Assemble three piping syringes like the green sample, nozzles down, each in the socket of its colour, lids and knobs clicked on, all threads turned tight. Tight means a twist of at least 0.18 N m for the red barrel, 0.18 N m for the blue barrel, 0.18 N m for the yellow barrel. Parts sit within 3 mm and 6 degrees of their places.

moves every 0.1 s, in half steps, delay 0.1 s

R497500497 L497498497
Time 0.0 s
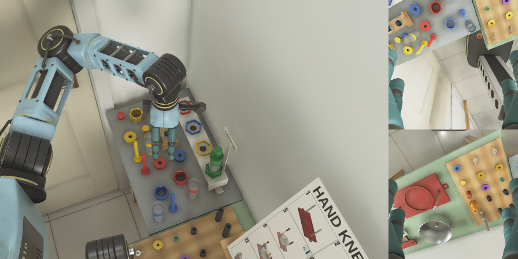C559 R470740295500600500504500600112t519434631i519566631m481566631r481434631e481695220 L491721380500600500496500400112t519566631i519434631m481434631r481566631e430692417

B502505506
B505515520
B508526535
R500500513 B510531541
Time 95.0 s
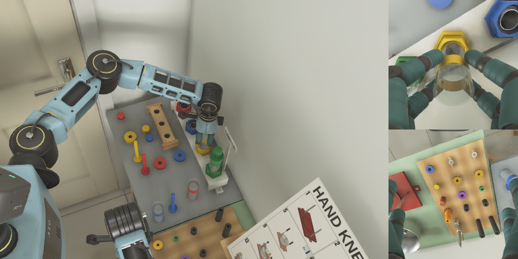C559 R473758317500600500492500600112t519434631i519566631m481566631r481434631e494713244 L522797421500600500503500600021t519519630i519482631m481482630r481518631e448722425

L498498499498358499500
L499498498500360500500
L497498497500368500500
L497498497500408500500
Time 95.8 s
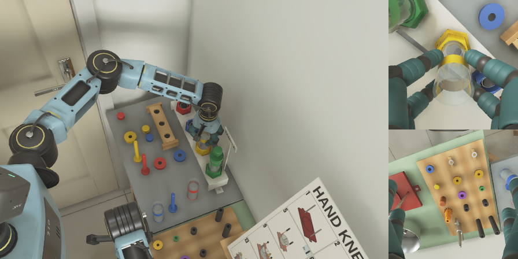C559 R473758317500600500492500600112t519434631i519566631m481566631r481434631e494713244 L522797421500600500410500543021t519519630i519482631m481482630r481518631e448721425

Lt500496501i500505500m500503501r500496500
hold
L498498499501502498500t500496500i500505500m500503501r500496500
L498498499501510498500t500498499i500504499m500502499r500497499
L498500499500548500500t500493497i500511495m500510496r500490496
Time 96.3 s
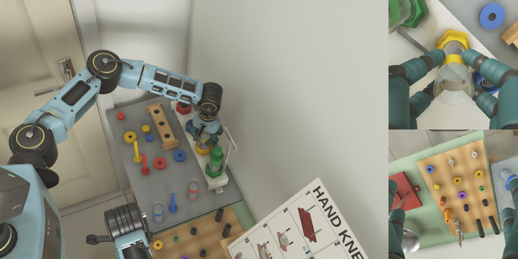C559 R473758317500600500492500600112t519434631i519566631m481566631r481434631e494713244 L522797421500600500410500543016t519516631i519484632m481484631r481517631e448721425

L499500498500590500500t500489496i500518492m500517493r500483493
L499500498500618500500t500488495i500520491m500518492r500481492
L499498498502630501500i500518492e505496497
L496498499502632501500m500515493
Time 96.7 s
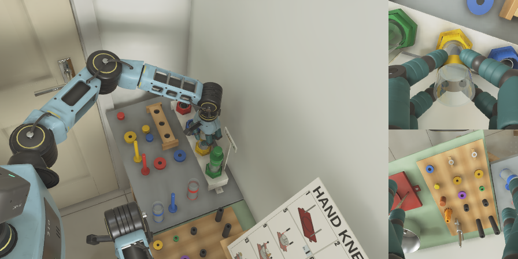C559 R473758317500600500492500600112t519434631i519566631m481566631r481434631e494713244 L522797421500600500444501583011t520514630i519487630m481487630r481514630e448722425

L497498497502630501500
L497498497500610500500
L498498499500588500500
L498498499500572500500
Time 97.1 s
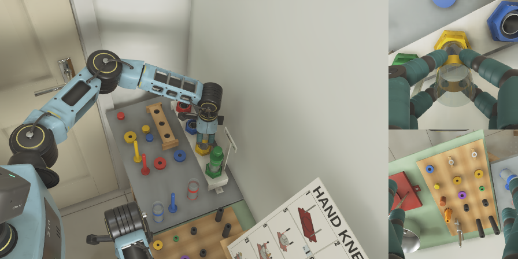C559 R473758317500600500492500600112t519434631i519566631m481566631r481434631e494713244 L522797421500600500514500599011t520513630i519487630m481487630r481514630e448721425

L499498498502566499500
L499498498502566499500
L498498499502566499500t499493497i500515493m500512495r500486494
L498498499500564500500t499491497i500517493m500514494r500484493
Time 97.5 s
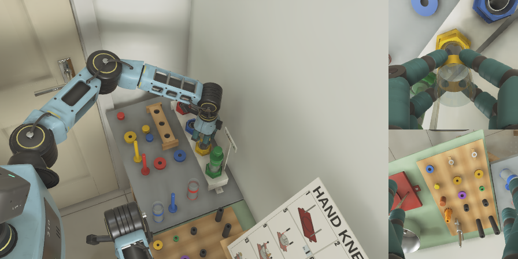C559 R473758317500600500492500600112t519434631i519566631m481566631r481434631e494713244 L522797421500600500553500585011t520513630i519487630m481487630r481514630e448722425

L496498499500564500500t499491496i500518491m500515493r500483492
L497498497500564500500t499494498i500512495m500509496r500489495
L499498498502566501500
L499498498502566501500
